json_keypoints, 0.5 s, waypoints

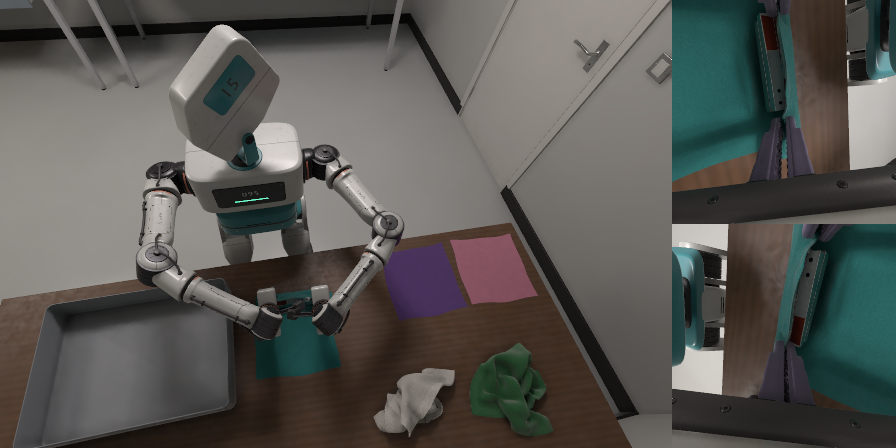R 400 10 847, -49 0 -87, 87 0 -49, 2. L 416 155 846, -50 0 -86, -86 0 50, 7. Base. Camera 748 82 1888, -49 16 -86, 20 98 6
{"right": {"points": [459.7, 10.2, 951.1, 390.7, 9.8, 852.3, 409.8, 9.8, 841.4]}, "left": {"points": [476.6, 155.5, 950.0, 404.6, 155.3, 853.0, 428.1, 155.3, 839.4]}, "base": [0.0, 0.0, 0.000]}

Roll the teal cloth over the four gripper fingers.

{"right": {"points": [460.0, 10.2, 956.4, 389.3, 10.0, 857.5, 424.2, 10.1, 840.2]}, "left": {"points": [474.9, 155.2, 956.8, 404.6, 155.3, 857.6, 439.8, 155.2, 840.5]}, "base": [-0.1, 0.0, 0.000]}
